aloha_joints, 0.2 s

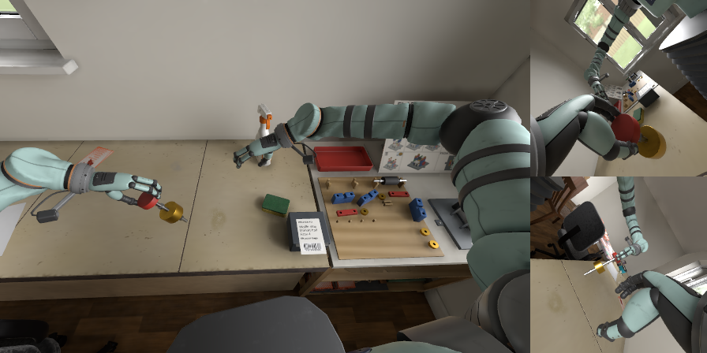R joints 82 58 -87 93 -40 37 80, 512 -63 961, 20 36 -91, -13 93 34, 56, tips 12 5 104, 18 74 105, 3 73 105. L joints 51 74 -53 98 -58 64 83, 450 206 955, 1 -37 -93, -1 93 -37, 44, tips 13 -11 104, 18 -68 105, 4 -67 105. Torso joints 262. Base. Head -12 45. Camera 128 -16 1383, 61 -15 -78, -21 -98 2
[0.885, 1.284, -0.933, 1.713, -1.014, 1.120, 1.446, 0.54, 0.013, -0.011, 0.104, 0.018, -0.068, 0.105, 0.004, -0.067, 0.105, 1.429, 1.013, -1.512, 1.624, -0.690, 0.643, 1.394, 0.69, 0.012, 0.005, 0.104, 0.018, 0.074, 0.105, 0.003, 0.073, 0.105, 0.262, 0.000, 0.000, 0.000, -0.210, 0.787]

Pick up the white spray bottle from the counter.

[0.991, 1.352, -0.979, 1.798, -1.116, 1.135, 1.594, 0.36, 0.016, -0.049, 0.091, 0.017, -0.044, 0.100, 0.004, -0.054, 0.102, 1.549, 1.100, -1.598, 1.671, -0.779, 0.659, 1.442, 0.70, 0.013, 0.005, 0.104, 0.017, 0.073, 0.105, 0.003, 0.074, 0.105, 0.262, 0.000, 0.000, 0.000, -0.209, 0.787]
